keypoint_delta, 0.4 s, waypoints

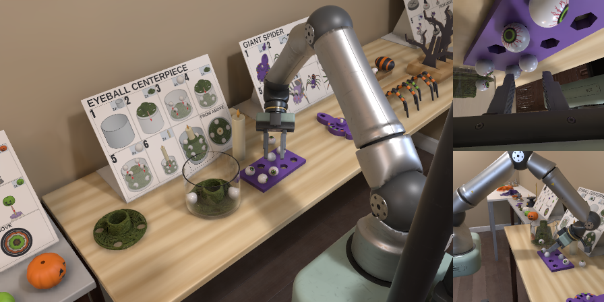R 112 728 956, -8 69 -72, 99 0 -11, 35. Base. Camera 788, -2 60 80, 100 4 0

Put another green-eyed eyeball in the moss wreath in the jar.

R495475454508552571508552571 B500500500
